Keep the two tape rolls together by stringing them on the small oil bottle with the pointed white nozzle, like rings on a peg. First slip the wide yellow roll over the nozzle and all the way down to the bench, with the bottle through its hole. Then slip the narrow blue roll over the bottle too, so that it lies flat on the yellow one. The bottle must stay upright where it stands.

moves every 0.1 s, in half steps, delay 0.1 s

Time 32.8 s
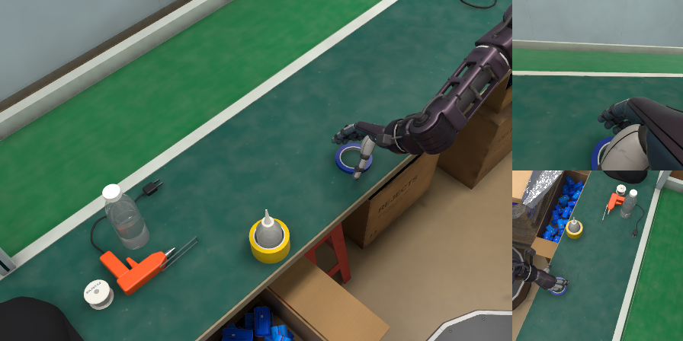C554 R524718417444581483472501596080t512490603i518589604m503590606r489590602l476587586e604658440

R532516533
R519510519
hold
R500500500
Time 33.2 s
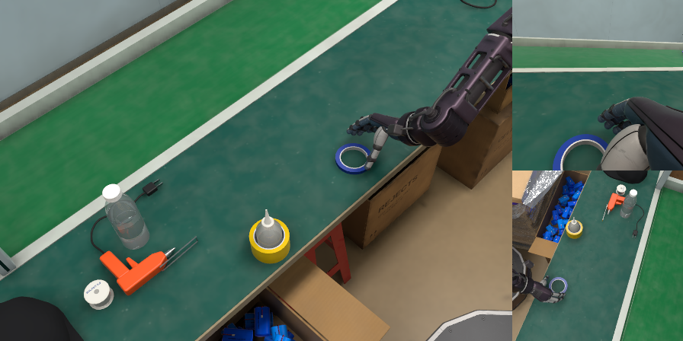C554 R531721424444582485477502597080t512490603i518589604m503590606r489590602l476587586e607650441

hold
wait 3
R497500497
hold
hold
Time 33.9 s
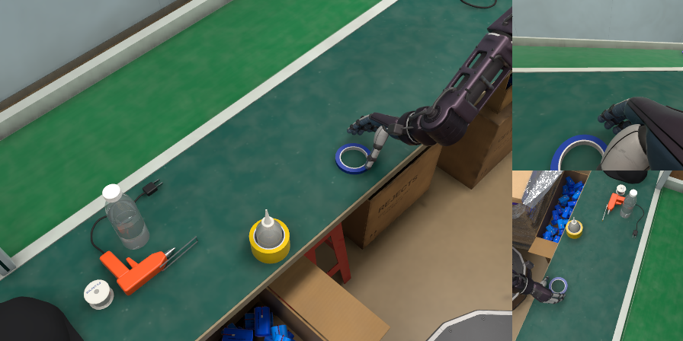C554 R531721424444582485477502597080t512490603i518589604m503590606r489590602l476587586e607650441

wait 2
Rm500499500
Ri498500500m500485499r500493501l501500500
Ri496500500m501461488r501468497l501484505
Ri495500500m502451468r502447475l505457498
Rm502464462r502454458l506447476
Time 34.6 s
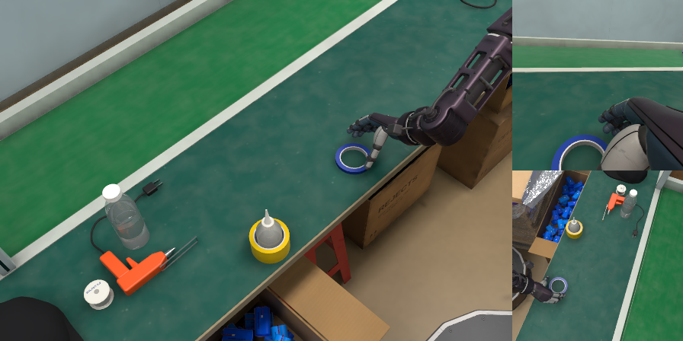C554 R530721424444582485477502597079t512490603i516589604m503574604r489580603l477584588e607650441

Rm501483472r502476457l504463460
Rr501495475l501486467
Rm500498494l500500485
Rm500500495
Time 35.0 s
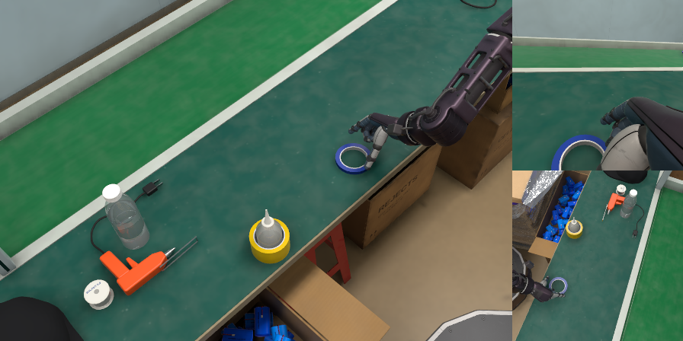C554 R530721424444582485477502597060t512490603i513589604m505537567r492534558l482532556e607650441

R501506497r500500499l501500498
R502516499
R502528499
R500532500l500500499
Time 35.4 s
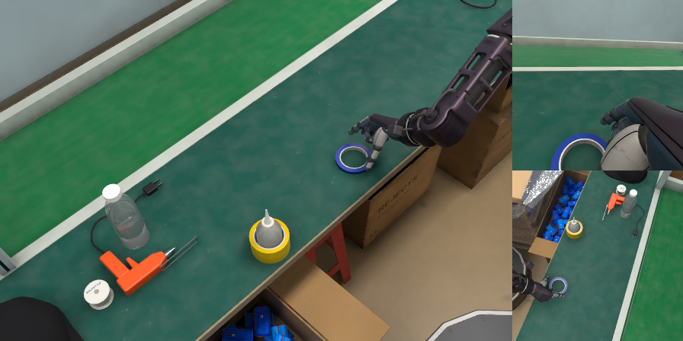C554 R531722424444582485477502597060t512490603i513589604m505537562r492534556l482532552e607651441

R499532498
R499524498
R501516497l500501499
hold
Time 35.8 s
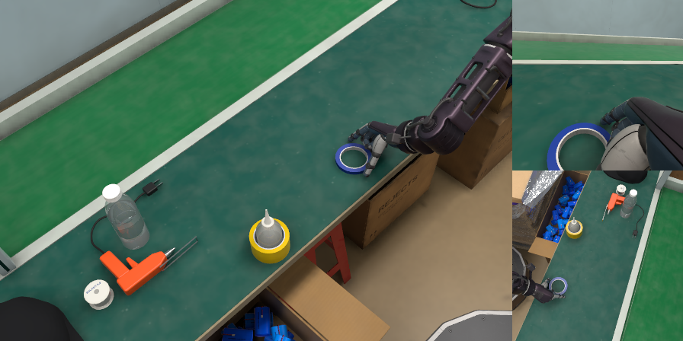C554 R531728425444582485477502597060t512490603i513589604m505537562r492534556l482532551e606656440

R499504498
hold
Rt500508501i499491501
Rt500511497i499488497
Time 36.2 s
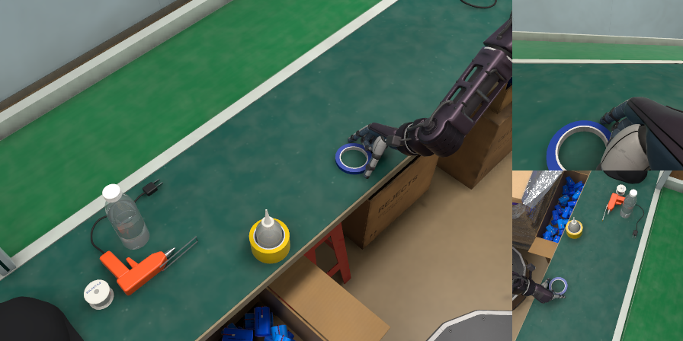C554 R531729425444582486477501597061t513490603i513589604m505537562r492534556l482533550e606657440

Ri499489498
Ri499489496
R499504498499500498500t499507500i499492502
Rt500512504i500484503m500500498r500500498l500500498
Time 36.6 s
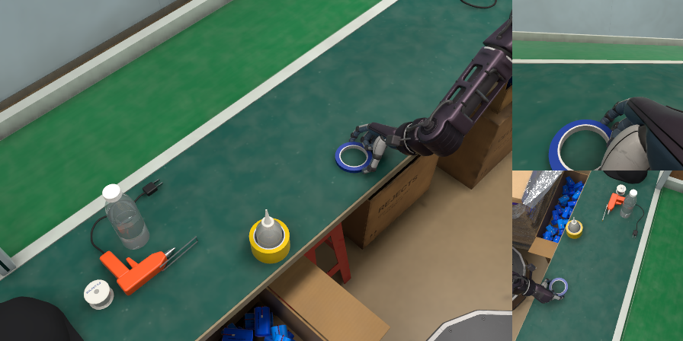C554 R531729425444582486477501597049t514498601i513583600m505537562r492534556l482533550e606657440

Rt500520503i500477502m500500497
Rt501522501i501476500r500500497l501500498
R499506496t501523500m500500497l501501498
Rt500522499r500500498
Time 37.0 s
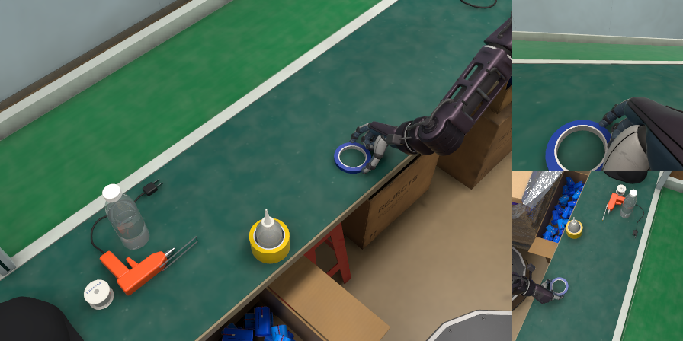C554 R531728425444582486477501597046t514500604i514580603m505537559r492534553l482533548e606656440

Rm500500497r500500498l500500498
hold
Rm500500497r500500498l500500498
R497502497
R496486493m501500498r500500498l500501498
R490464489
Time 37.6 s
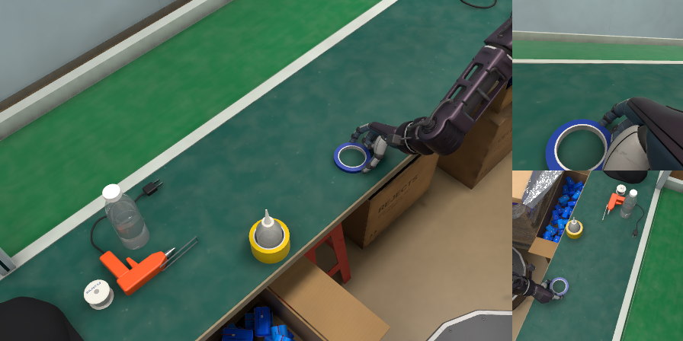C554 R531728425444582485477502597045t514501604i514580603m505537555r492534550l482534545e606656440

R477434476500494500500i501477499m500501498r500501498l500501498
R466416463500488500500
R451410449500480500500
R442412439500472500500
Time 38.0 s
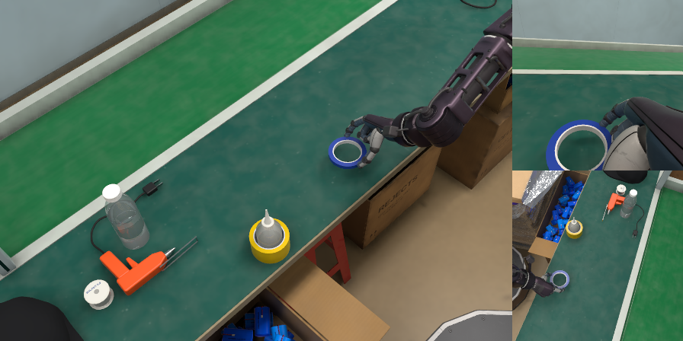C554 R526716420445582483473502596046t513501604i513580603m505538553r492535548l482535543e606653441

R432416430501464502500r500501499
R429420427501460502500
R426428424501460502500
R423436420500460500500e434554480
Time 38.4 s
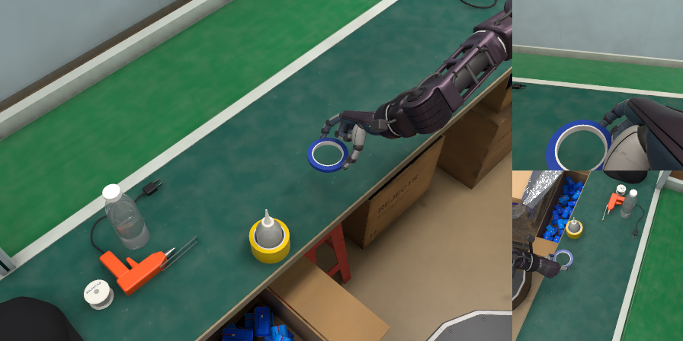C554 R514701407451582471452502587046t513501604i513580603m505538553r492535547l482535543e602657440

R419448415500462500500e416556469
R416460412500466500500e407554461
R417478410501474502500e401538455
R420494413501484502500e403518455
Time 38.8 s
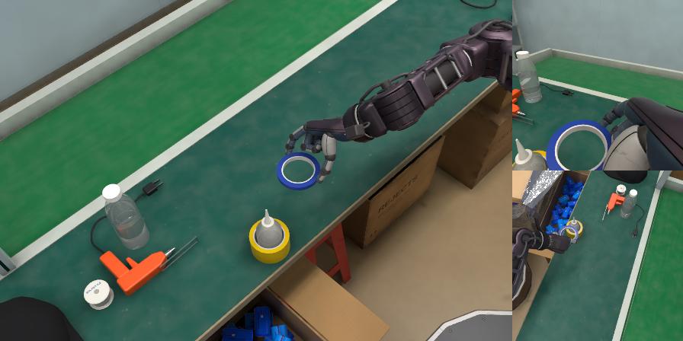C554 R499691391459582460432502574046t513501604i513580603m505538553r492535547l482535543e587668434

R433510425e416508456
R446524440500498500500e437506464
R466534461e465508476
R482534477
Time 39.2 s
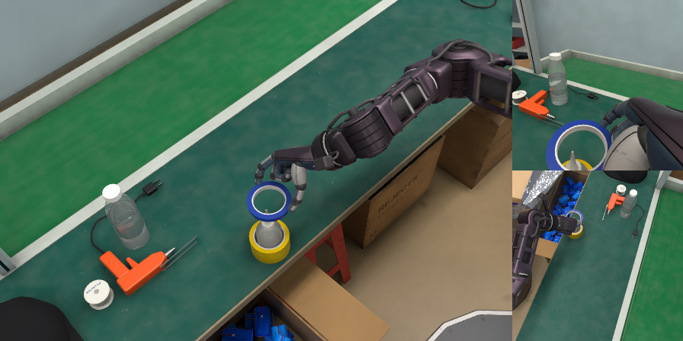C554 R486694377461582458429502570046t513501604i513580603m505538553r492535547l482535543e570670426

R495522491
hold
hold
hold
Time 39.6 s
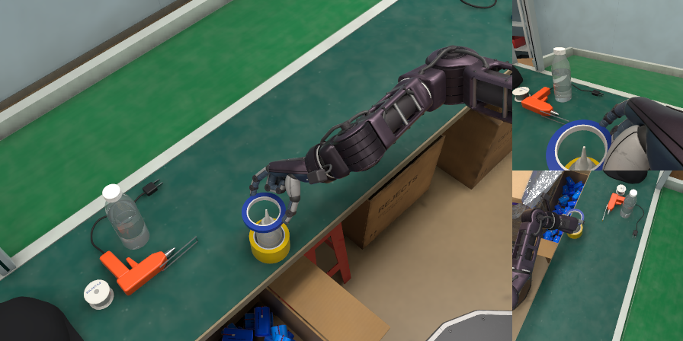C554 R485698375461582458429502570046t513501604i513580603m505538553r492535547l482535543e567672424

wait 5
R506512500498500501500
R511526501497500503500
R511542501
R506548498497500503500
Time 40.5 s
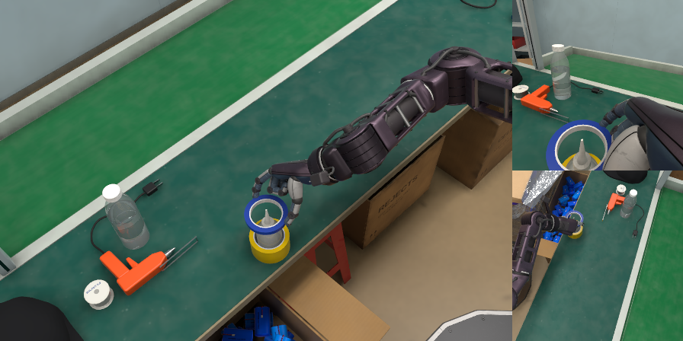C554 R486701376460581457429502570046t513501604i513580603m505538553r492535547l482535543e569673424

R501554497498500501500
R501554497
R501550497
R501544497
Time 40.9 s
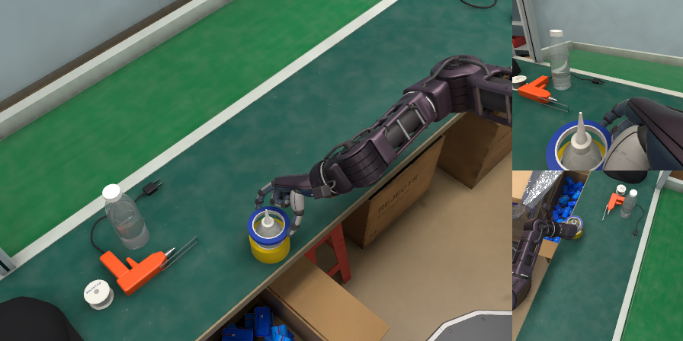C554 R486711376460580456429503570046t513501604i513580603m505538553r492535547l482535543e571677423

R502534499
R502524499
R501512497
hold
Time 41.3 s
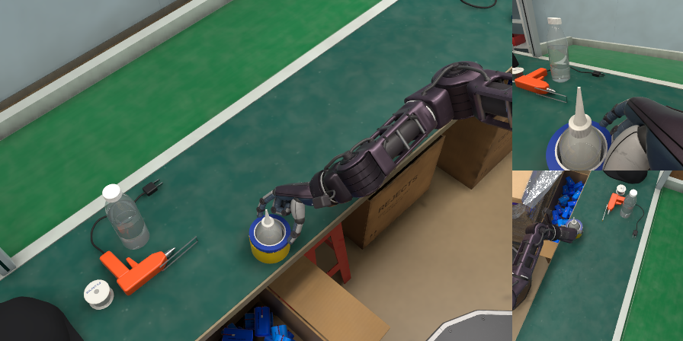C554 R486717376460580456429502570046t513501604i513580603m505538553r492535547l482535543e573681422

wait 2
R502500499t501515500i501482500
Rt500505500i500494500
R503500501t501499501i500501502
R503498501t501497501i500503502
R503498501t501496501i500502503
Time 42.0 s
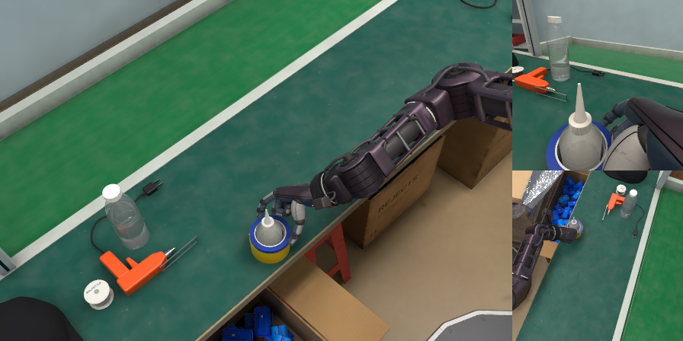C554 R486718376460580456429502570048t514499604i513582603m505538553r492535547l482535543e573681422

R505496503t499492499i500507499m500499504r500500503l500499503
R511488509m500500505r500499503
R521476518i500503499m500500505r500499506l500498505
R534458531t499497499m500500505l500500503e529460537
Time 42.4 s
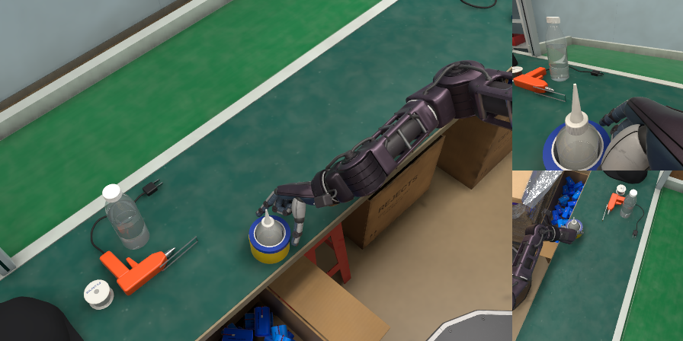C554 R487717377460581456429503570057t514492604i513587605m505537556r492535549l482534545e574680423

R543446540m500499504r500499504l500500503
R547432545m500499504r500499503l501500503
R547424547
R544426542
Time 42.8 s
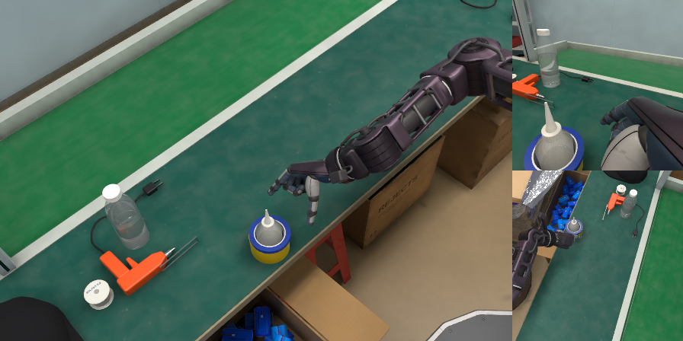C554 R494708384460580456429502570060t513490603i513589604m505537561r492534554l482533549e580672431

R537436534
R527450525
R518462517
R511476509
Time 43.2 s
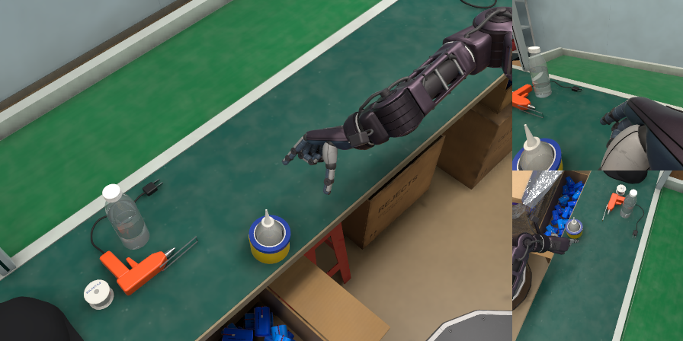C554 R502696391460580456429502570060t513490603i513589604m505536562r492533556l482533550e589662437

hold
hold
hold
hold
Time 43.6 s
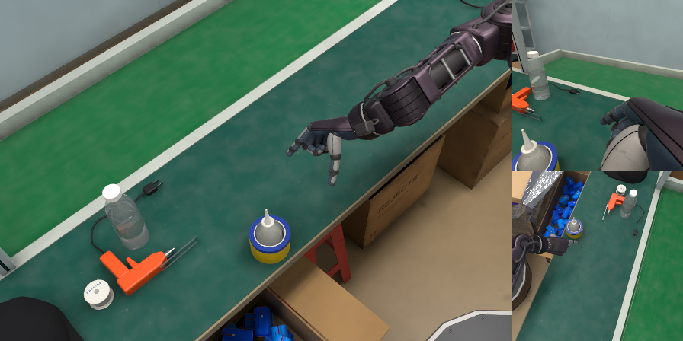C554 R503693393460580456429502570060t513490603i513589604m505536562r492533556l482533550e591660438

hold
R499500498
hold
R499500498
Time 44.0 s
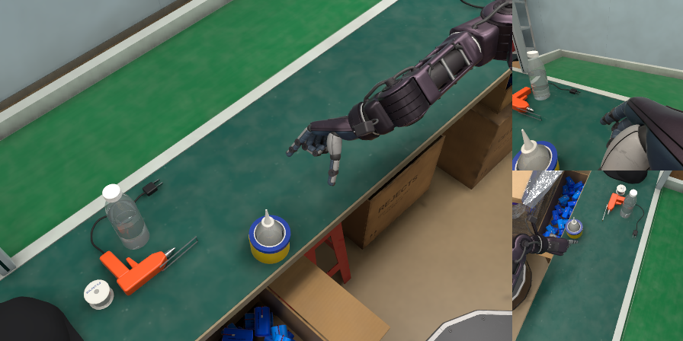C554 R503693393460580456429502570060t513490603i513589604m505536562r492533556l482533550e591660438

hold
hold
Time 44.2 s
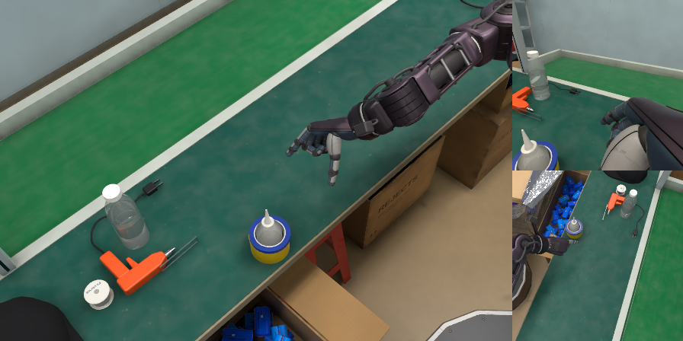C554 R503693393460580456429502570060t513490603i513589604m505536562r492533556l482533550e590660437

hold
hold
hold
hold
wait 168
done
